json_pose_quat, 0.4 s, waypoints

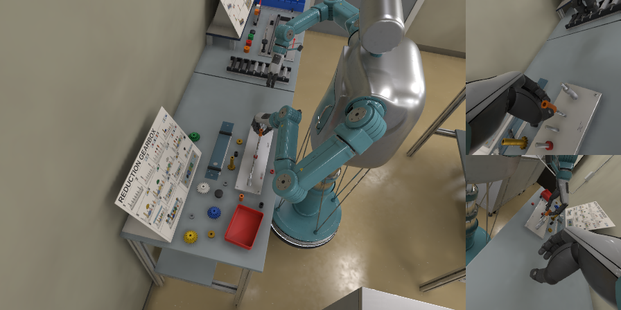R 351 -210 138, 0 0 -100, 18 98 0, 34, tips 15 22 124, 21 72 126, 4 71 125. L 354 71 104, 3 -1 -100, -91 42 -3, 9, tips 16 -34 124, 21 -61 125, 4 -55 125. Base. Camera 329 953 1180, 9 -56 -82, -97 -23 5
{"right": {"position": [0.351, -0.210, 0.138], "rotation": [0.002, 0.089, 0.996, -0.001], "gripper": 0.034, "thumb": [0.015, 0.022, 0.124], "index": [0.021, 0.072, 0.126], "middle": [0.004, 0.071, 0.125]}, "left": {"position": [0.354, 0.071, 0.104], "rotation": [0.007, -0.537, 0.843, -0.013], "gripper": 0.009, "thumb": [0.016, -0.034, 0.124], "index": [0.021, -0.061, 0.125], "middle": [0.004, -0.055, 0.125]}, "base": [0.000, 0.000, 0.000]}

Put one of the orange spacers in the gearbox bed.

{"left": {"position": [0.353, 0.072, 0.097], "rotation": [0.011, -0.537, 0.843, -0.022], "gripper": 0.000, "thumb": [0.016, -0.043, 0.122], "index": [0.020, -0.055, 0.124], "middle": [0.004, -0.053, 0.124]}}
